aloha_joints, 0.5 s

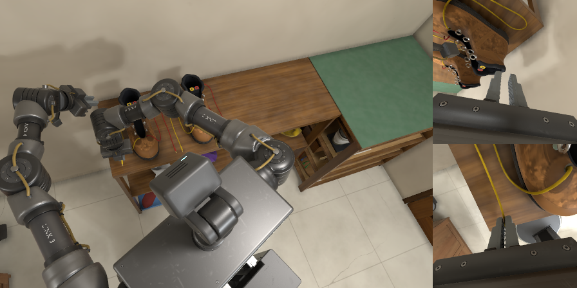R joints 80 -2 -108 66 -69 -3 8, 543 -19 63, 1 0 -100, -48 -87 -1, 4. L joints 90 -1 -99 40 -49 28 52, 710 -56 255, 14 -63 -77, 99 4 14, 15. Torso joints 839. Base. Camera 22 92 1196, 24 -36 -90, -69 -72 10
[1.565, -0.009, -1.719, 0.705, -0.849, 0.481, 0.899, 0.14, 1.397, -0.042, -1.888, 1.147, -1.213, -0.044, 0.146, 0.04, 0.839, 0.000, 0.000, 0.000]

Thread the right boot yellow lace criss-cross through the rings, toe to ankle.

[1.568, -0.010, -1.718, 0.707, -0.851, 0.481, 0.900, 0.14, 1.496, 0.091, -1.883, 1.417, -1.248, -0.033, 0.648, 0.00, 0.838, 0.000, 0.000, 0.000]
